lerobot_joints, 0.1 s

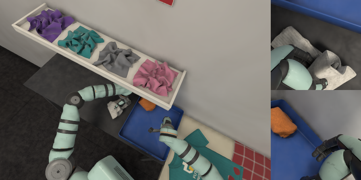R joints 124 67 -81 116 105 -95 108, 561 -114 952, 0 0 -100, 100 0 0, 43, tips 12 11 105, 17 67 105, 3 67 105. L joints 119 53 -99 76 153 -113 57, 552 192 849, -74 32 -60, -55 24 80, 16, tips 13 -27 103, 18 -55 104, 4 -56 105. Torso joints 101. Base. Camera 267 23 1776, 45 11 -89, 46 -88 12
{"right_j1.pos": 124.3, "right_j2.pos": 67.0, "right_j3.pos": -81.1, "right_j4.pos": 115.8, "right_j5.pos": 105.4, "right_j6.pos": -95.5, "right_j7.pos": 108.0, "right_grip.pos": 53, "right_thumb_x.pos": 12.3, "right_thumb_y.pos": 11.4, "right_thumb_z.pos": 104.6, "right_index_x.pos": 17.4, "right_index_y.pos": 66.6, "right_index_z.pos": 105.1, "right_middle_x.pos": 3.2, "right_middle_y.pos": 66.8, "right_middle_z.pos": 105.3, "left_j1.pos": 118.7, "left_j2.pos": 53.2, "left_j3.pos": -99.3, "left_j4.pos": 75.8, "left_j5.pos": 153.0, "left_j6.pos": -113.4, "left_j7.pos": 56.5, "left_grip.pos": 20, "left_thumb_x.pos": 13.2, "left_thumb_y.pos": -26.5, "left_thumb_z.pos": 103.2, "left_index_x.pos": 17.6, "left_index_y.pos": -54.8, "left_index_z.pos": 104.1, "left_middle_x.pos": 3.7, "left_middle_y.pos": -55.6, "left_middle_z.pos": 104.6, "t1.pos": 100.5, "forward.pos": 0.0, "left.pos": 0.0, "turn_left.pos": 0.0}

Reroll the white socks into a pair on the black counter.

{"right_j1.pos": 124.3, "right_j2.pos": 67.0, "right_j3.pos": -81.1, "right_j4.pos": 115.8, "right_j5.pos": 105.5, "right_j6.pos": -95.5, "right_j7.pos": 108.0, "right_grip.pos": 53, "right_thumb_x.pos": 12.4, "right_thumb_y.pos": 11.2, "right_thumb_z.pos": 104.6, "right_index_x.pos": 17.4, "right_index_y.pos": 66.1, "right_index_z.pos": 105.1, "right_middle_x.pos": 3.2, "right_middle_y.pos": 66.1, "right_middle_z.pos": 104.8, "left_j1.pos": 118.0, "left_j2.pos": 51.1, "left_j3.pos": -99.9, "left_j4.pos": 72.8, "left_j5.pos": 154.0, "left_j6.pos": -114.8, "left_j7.pos": 55.9, "left_grip.pos": 16, "left_thumb_x.pos": 13.2, "left_thumb_y.pos": -27.7, "left_thumb_z.pos": 103.1, "left_index_x.pos": 17.6, "left_index_y.pos": -53.4, "left_index_z.pos": 104.2, "left_middle_x.pos": 3.7, "left_middle_y.pos": -54.4, "left_middle_z.pos": 104.6, "t1.pos": 100.5, "forward.pos": 0.0, "left.pos": -0.1, "turn_left.pos": 0.0}
